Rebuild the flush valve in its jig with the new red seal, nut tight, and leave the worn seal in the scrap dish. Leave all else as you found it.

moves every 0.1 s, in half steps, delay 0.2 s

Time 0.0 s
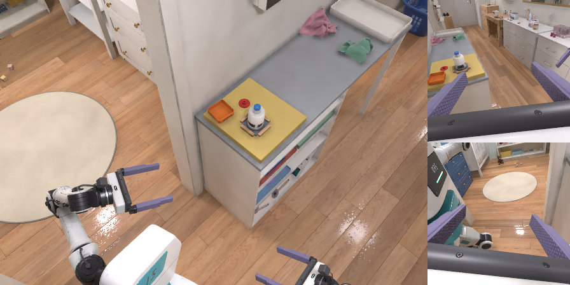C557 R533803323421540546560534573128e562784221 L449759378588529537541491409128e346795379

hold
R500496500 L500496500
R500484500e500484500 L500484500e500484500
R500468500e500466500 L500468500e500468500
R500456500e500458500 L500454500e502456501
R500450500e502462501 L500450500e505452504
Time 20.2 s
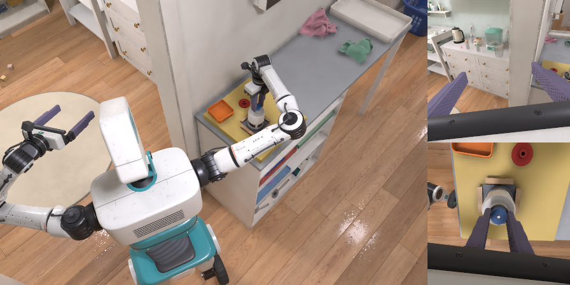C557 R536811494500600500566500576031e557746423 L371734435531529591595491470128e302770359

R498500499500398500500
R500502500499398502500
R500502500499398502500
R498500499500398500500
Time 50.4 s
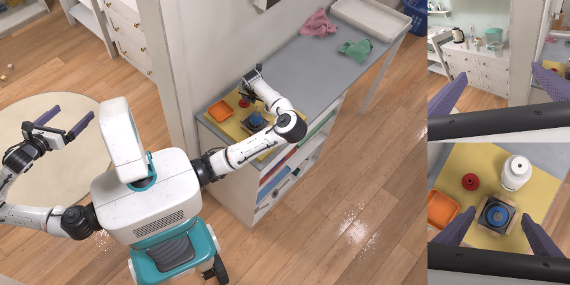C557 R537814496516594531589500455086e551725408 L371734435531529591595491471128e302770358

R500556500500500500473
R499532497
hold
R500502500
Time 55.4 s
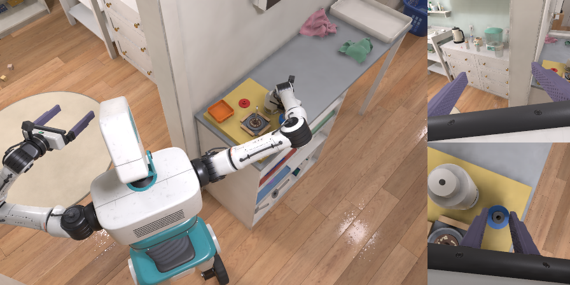C557 R571824498519594529584500446042e557735408 L371734435531529591595491471128e302770359

R436422495499492502500e489480483
R419436495498492499500e486476491
R408450494498494499500
R404468494499494502500
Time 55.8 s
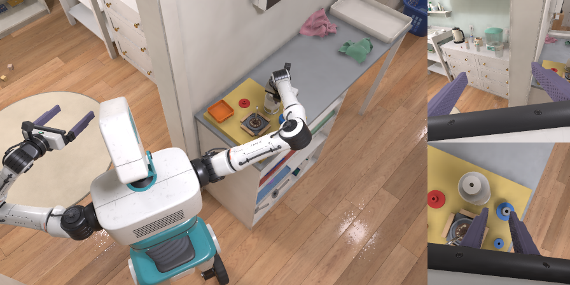C557 R560806498517594530587500450042e554729404 L371734435531529591595491471128e302770359

R407488493499492502500
R431510496499494502500
R460526498499496502500
R483522500
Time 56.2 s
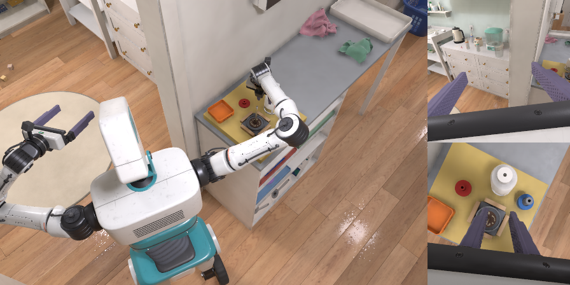C557 R540800496516594530589499455042e551725405 L371734435531529591595491471128e302770359

hold
hold
hold
hold
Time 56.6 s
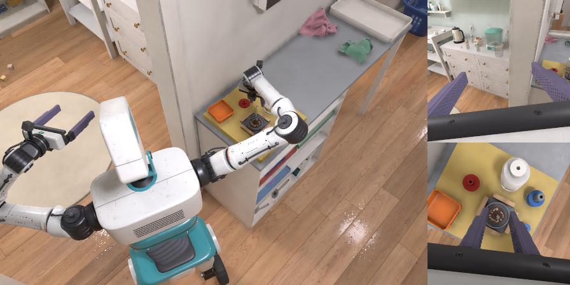C557 R537804496515594530590500456042e551726406 L371734435531529591595491471128e302770359

R500524500
R500554500
R500582500
R500598500
R500604500
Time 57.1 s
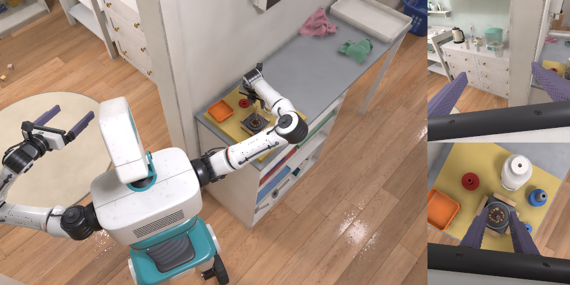C557 R537814496515594530590500455042e552728409 L371734435531529591595491471128e302770359

R500596500
R498572499
R498546499
R500522500
